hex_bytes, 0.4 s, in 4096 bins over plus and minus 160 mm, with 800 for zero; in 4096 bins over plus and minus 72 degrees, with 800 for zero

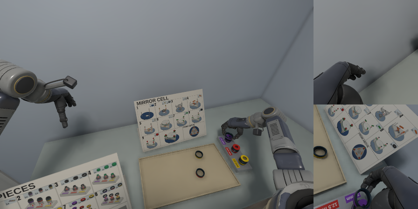R 411 621 494, -1 100 0, -76 -1 65, 35, tips 15 21 124, 24 71 125, 6 71 125, -10 42 56, -22 42 51. L -332 352 382, 0 100 0, 24 0 -97, 96, tips 15 12 123, 21 -106 124, 4 -106 125, -13 -107 122, -28 -104 102. Base. Camera 716, 0 63 78, 100 0 0

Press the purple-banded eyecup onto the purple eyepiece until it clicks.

6F27BB894802804848C847F880C7FF80080080080080080080380C803800800800800800800800800800000800800800800800800800800800800800800800800800800800800
